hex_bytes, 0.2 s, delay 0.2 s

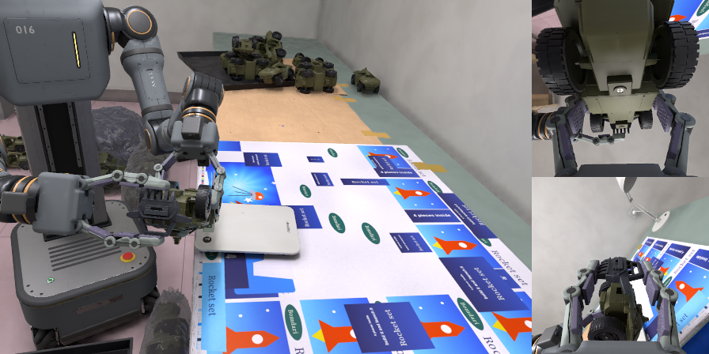R -121 308 415, 100 -3 -8, -2 84 -54, 58. L -101 370 540, -1 53 -85, 100 -7 -5, 81. Camera 1171, 4 50 86, 100 -9 0

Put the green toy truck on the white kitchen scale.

7C87FF8018008008008AA800800800800800800542
